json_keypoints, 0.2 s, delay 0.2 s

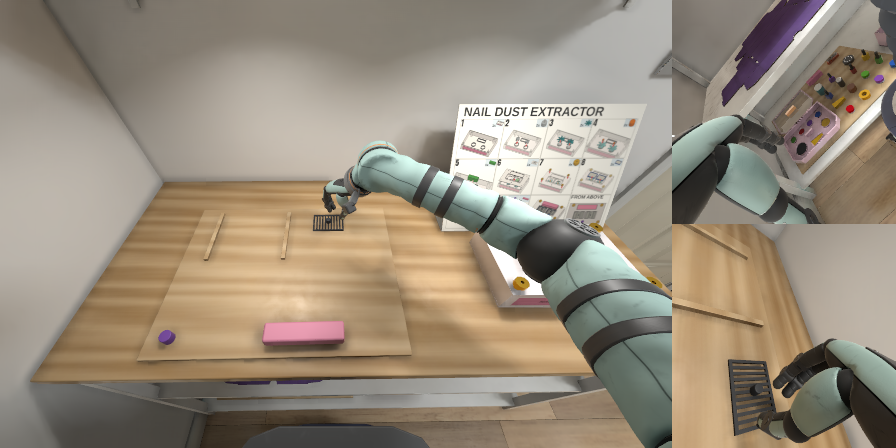R 610 0 860, -1 0 -100, 72 70 -1, 26, tips 13 20 105, 17 59 105, 4 59 105. L 70 332 469, 0 0 -100, -100 0 0, 81, tips 13 10 103, 18 -89 104, 3 -89 105. Base. Head 0 38. Camera 175 1 1310, 66 0 -75, 0 -100 0
{"right": {"points": [611.5, -0.2, 980.3, 593.7, -16.4, 860.6, 626.5, 15.6, 860.1], "thumb": [12.6, 20.3, 104.6], "index": [17.5, 58.7, 105.4], "middle": [3.5, 58.9, 104.9]}, "left": {"points": [70.5, 331.5, 588.8, 19.8, 331.7, 469.0, 120.4, 331.7, 468.6], "thumb": [12.7, 10.3, 103.3], "index": [17.8, -89.0, 104.3], "middle": [3.4, -89.5, 105.3]}, "base": [0.0, 0.0, 0.000], "head": [0.000, 0.662]}

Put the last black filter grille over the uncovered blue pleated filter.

{"right": {"points": [617.7, 22.5, 976.9, 601.1, 6.6, 856.9, 633.4, 39.8, 857.0], "thumb": [12.7, 20.4, 104.6], "index": [17.4, 58.0, 105.4], "middle": [3.5, 58.9, 104.8]}, "left": {"points": [70.4, 331.3, 588.8, 19.8, 331.7, 469.0, 120.4, 331.7, 468.7]}, "base": [-0.1, 0.2, 0.000]}
